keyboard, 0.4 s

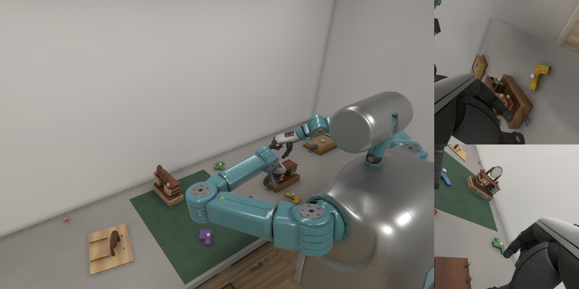R 273 692 1074, -21 96 19, -97 -23 11, 33, tips 15 14 125, 15 80 126, 6 44 74. L 219 721 912, -23 92 31, -82 0 -58, 11, tips 15 -28 125, 15 -65 126, 6 -43 75. Base. Camera 844, 0 51 86, 100 -1 0

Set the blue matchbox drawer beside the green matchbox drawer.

R> a4 r1 w19 i2 e16 l3 x1
